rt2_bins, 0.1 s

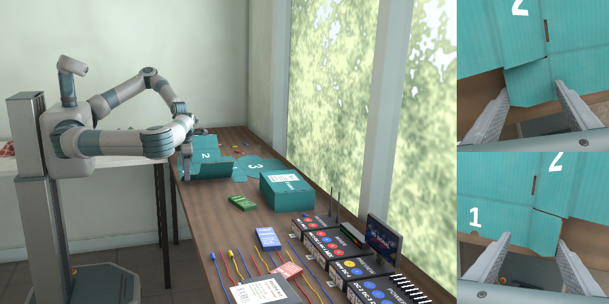R 531 -124 48, 0 25 -97, -2 -97 -25, 70. L 536 158 20, 0 -13 -99, -2 -99 13, 70. Base. Camera 388 -1771 655, 19 94 -30, 98 -20 -1

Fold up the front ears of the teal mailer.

0 128 137 133 128 128 127 123 128 128 128 128 128 128 116 128 128 128
